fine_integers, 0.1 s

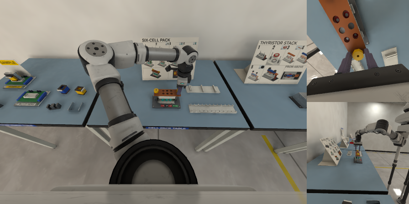R 690 -157 936, -1 -1 -100, 98 -19 0, 36. Base. Head 0 53. Camera 244 0 1409, 60 0 -80, 0 -100 0
68984,-15662,93578,24231,19913,-174,3635,0,0,0,3,9263

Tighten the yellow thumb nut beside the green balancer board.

68984,-15672,93572,24258,19886,-179,301,6,4,0,5,9241
